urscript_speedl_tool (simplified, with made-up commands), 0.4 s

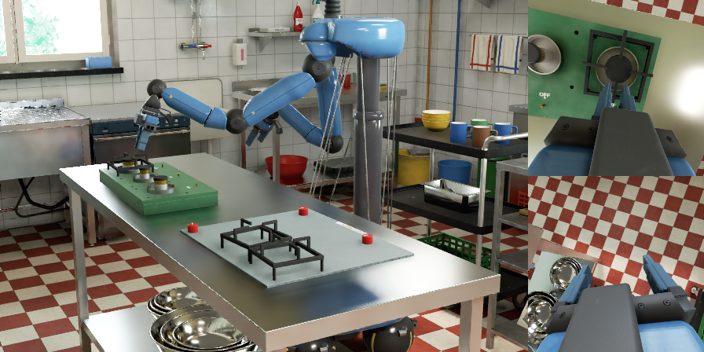R -50 615 3376, -48 82 30, 54 0 84, 94. L -471 509 2703, -30 94 -16, -46 0 89, 19. Base. Camera 650, 0 23 97, 100 1 0

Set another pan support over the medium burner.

right: speedl(in_tool([0.000, 0.000, 0.000, 0.00, 0.00, 0.00]), a=5)
right: rq_move(0)
left: speedl(in_tool([0.000, 0.001, 0.001, 0.00, 0.00, 0.00]), a=5)
left: rq_move(205)
set_base([-0.008, 0.014, 0.001])
